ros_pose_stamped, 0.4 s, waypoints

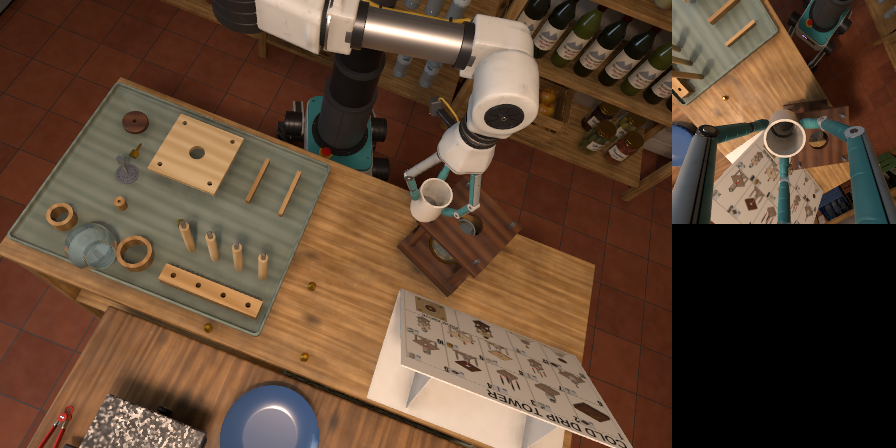R 566 58 281, 0 2 -100, -7 100 2, 54, tips 0 -32 200, 29 17 200, -29 17 200. Base. Camera 952 -238 1037, -39 14 -91, 1 99 15
pose: {position: {x: 0.5663, y: 0.0580, z: 0.2813}, orientation: {x: 0.036, y: -0.999, z: -0.012, w: 0.002}}
gripper: {position: 0.0537}
thumb: {thumb_x: 0.0000, thumb_y: -0.0320, thumb_z: 0.1995}
index: {index_x: 0.0291, index_y: 0.0171, index_z: 0.2004}
middle: {middle_x: -0.0292, middle_y: 0.0173, middle_z: 0.2005}
base: {forward: 0.0000, left: 0.0000, turn_left: 0.000}

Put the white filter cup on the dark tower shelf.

pose: {position: {x: 0.5691, y: 0.1622, z: 0.2895}, orientation: {x: 0.027, y: -1.000, z: -0.015, w: -0.003}}
gripper: {position: 0.0390}
thumb: {thumb_x: 0.0000, thumb_y: -0.0189, thumb_z: 0.1968}
index: {index_x: 0.0143, index_y: 0.0070, index_z: 0.1965}
middle: {middle_x: -0.0151, middle_y: 0.0071, middle_z: 0.1970}
base: {forward: 0.0000, left: -0.0001, turn_left: 0.000}
